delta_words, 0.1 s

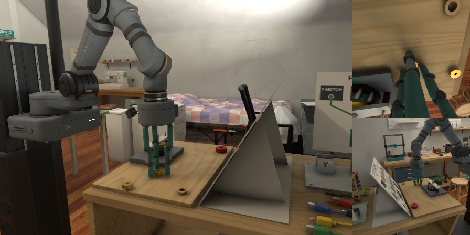R -58 300 724, 0 100 1, 24 1 -97, 38. Base. Camera 330, 0 20 98, 100 2 0

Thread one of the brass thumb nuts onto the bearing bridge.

R down 1 tipaway 0 B500500500
